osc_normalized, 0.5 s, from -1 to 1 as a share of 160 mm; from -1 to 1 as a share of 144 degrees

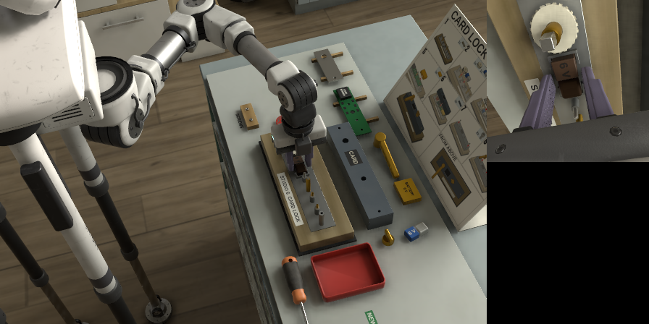R 608 -51 921, -1 1 -100, 100 0 -1, 31. Base. Camera 374 -911 2013, 8 64 -77, 97 -24 -10

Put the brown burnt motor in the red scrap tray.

[0.003, 0.000, 0.090, 0.000, 0.000, 0.000, 0.74, 0.000, 0.000, 0.000]
